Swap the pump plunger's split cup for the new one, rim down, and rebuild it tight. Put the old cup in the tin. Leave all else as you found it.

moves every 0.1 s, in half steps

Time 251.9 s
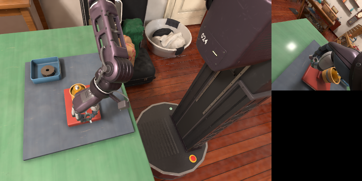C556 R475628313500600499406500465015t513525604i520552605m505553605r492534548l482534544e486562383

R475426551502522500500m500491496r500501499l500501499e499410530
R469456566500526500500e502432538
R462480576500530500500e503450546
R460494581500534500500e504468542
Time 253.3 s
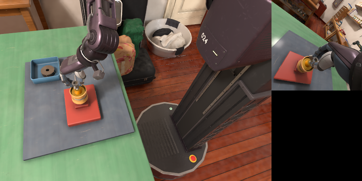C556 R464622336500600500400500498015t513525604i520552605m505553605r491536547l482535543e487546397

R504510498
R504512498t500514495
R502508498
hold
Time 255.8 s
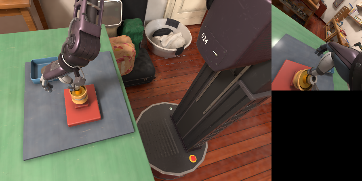C556 R451624333501600500400501498055t514503604i520571605m505571605r492534555l482533550e486549393

R491500551
R520500552t497504500
R544500538t494503500e506488536
R562500514
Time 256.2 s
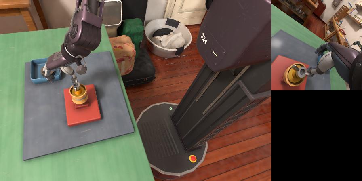C556 R453624342500600500400500499052t517508604i520572605m505573605r492534555l482533550e487548402

R558500482t493499500
R546502457t494497500
R518502442
R486500441t501497500
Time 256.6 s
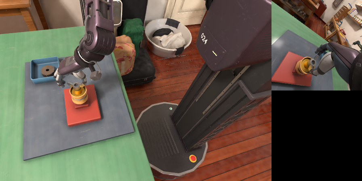C556 R461624336500600500400500498053t508507604i520572605m505573605r492534555l482533550e487548396

R461500458
R444500484t505500501e499506486
R447500514t506502501e499502510
R460500540t506505501e502494534
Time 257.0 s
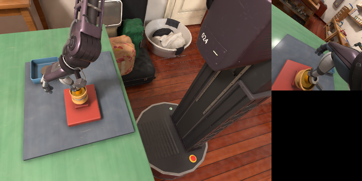C556 R452624332501600500400501498060t511500604i520572605m505573605r492534555l482533550e486550392

R486500556t503507501
R514500559t500508500
R539500544t496507500
R559500522t494504500
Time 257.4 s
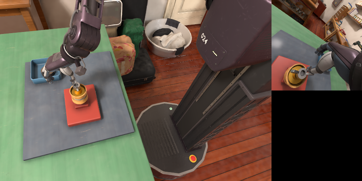C556 R451624341500600500400500499052t518508605i520572605m505573605r492534555l482533550e487548401

R561500489t493500500
R548502463t493497499e496498464
R526504445t494494499
R498502440t498492499
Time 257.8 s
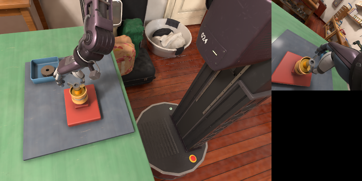C556 R461624338500600500400500499047t510513604i520572605m505573605r492534555l482533550e487548397

R483500450t501493500
Rt505495500
Rt506499501
Rt506501501
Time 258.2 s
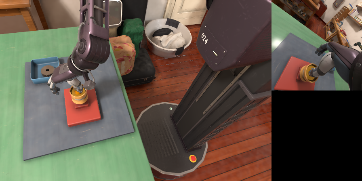C556 R458624330500600500400500498057t509502604i520572605m505573605r492534555l482533550e486549391

Rt505502501
R498500498t504503500
R476500499t503504500
R452500505t503505500
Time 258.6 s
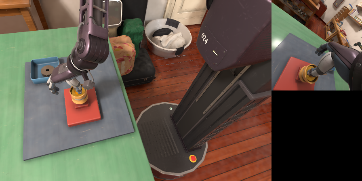C556 R458624330500600500400500498058t513502604i520572605m505573605r492534555l482533550e486550391

R450500525t501506501e500500520
R465500546t500507501e502492538
R494498557
R522500554t497506500
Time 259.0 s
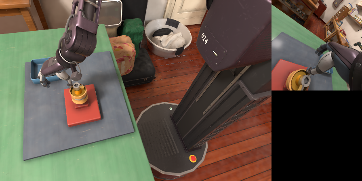C556 R450625338500600500400500498053t518506605i520572605m505573605r492534555l482533550e487549398

R546500535t495504500
R562500512t493501499
R558502480t492499499
R545504455t492495499e496500458
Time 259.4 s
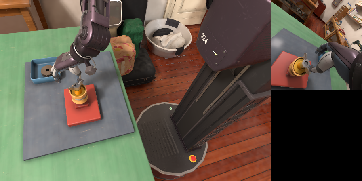C556 R458624342500600500400500499046t516514605i520572605m505573605r492534555l482533550e487549401

R518504442t495492500
R489500439t498492500
R461498458t502493500
R446498482t505496500
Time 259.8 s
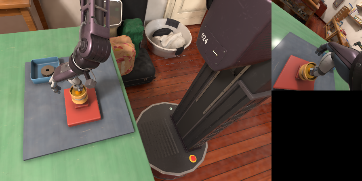C556 R457625331500600501400500498057t506503604i520572605m505573605r492534555l482533550e486550392

R447500516t507501501
R460500540t506503501e502494534
R486500556t503505500
R514500559t499507500
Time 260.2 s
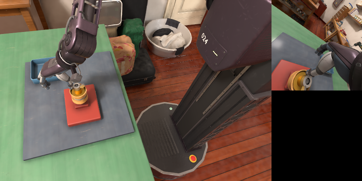C556 R450625337500600500400500498058t517501604i520572605m505573605r492534555l482533550e487550397

R543500544t496506500
R561500522t494503500
R559500488t493500500
R546502461t493497500
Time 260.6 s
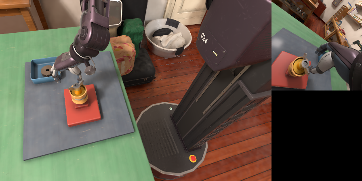C556 R458625341500600500400500499049t514511604i520572605m505573605r492534555l482533550e487549402

R523502447t495496500e495504452
R498502448t499495500e497500452
R479500458t501496500
R471500473t504497500
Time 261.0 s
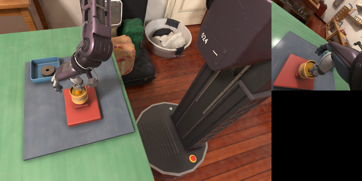C556 R459625332500600501400501498055t506505604i520572605m505573605r492534555l482533550e486550393

R469498489t506500500
R472498499t507502501
R476498505t507504501
R481498506t506507501
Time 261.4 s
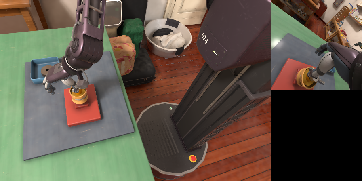C556 R454625331501600500400501498061t511498604i520572605m505573605r492534555l482533550e486551392

R483498508t505510501
R485498508t504512501
Rt502514500
Rt500517500
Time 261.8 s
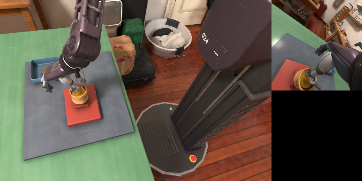C556 R452625332501600500400501498063t516497604i520572605m505573605r492534555l482533550e486551393

Rt499518500
Rt498519500
Rt498520499
R496498500t498521499
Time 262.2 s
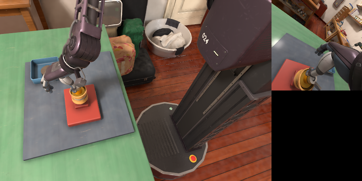C556 R453625332501600500400501498061t515499604i520572605m505573605r492534555l482533550e486551393

R504496498t497522499
R512496495t497522499
R515494492
R513480493t498506502i500512500m500512500
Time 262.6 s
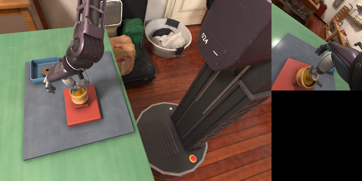C556 R455625331500600500400500498050t513510604i520572605m505573605r492534555l482533550e486551392

R508456495t498493502i500517499m500517500e504466502
R516432500t498487501e507450511
R538410500t500484498m500507500e513428511
R552412500t501486497e521412504
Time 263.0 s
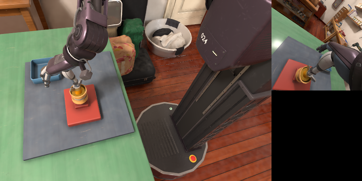C556 R458613331500600500400500498076t511500606i520589604m506589605r492534555l482533550e488542394

R550430501500500500500e524416495
R536456500t501494498e520442496
R518480500e510474497
Re504492500
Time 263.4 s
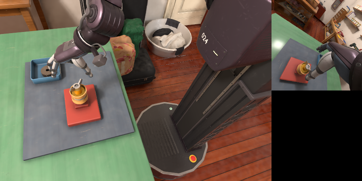C556 R466603331500600500400500498080t512491603i520589604m506590605r492534555l482533550e491529393

hold
hold
hold
hold
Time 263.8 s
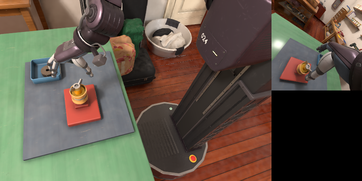C556 R466603331500600500400500498080t513490603i520589604m506590605r492534555l482533550e491529393

hold
hold
hold
hold
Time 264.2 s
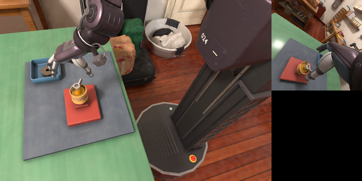C556 R466603331500600500400500498080t513490603i520589604m506590605r492534555l482533550e491529393

hold
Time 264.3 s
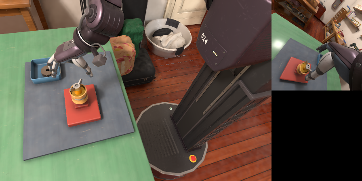C556 R466603331500600500400500498080t513490603i520589604m506590605r492534555l482533550e491529393

hold
hold
hold
hold
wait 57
done
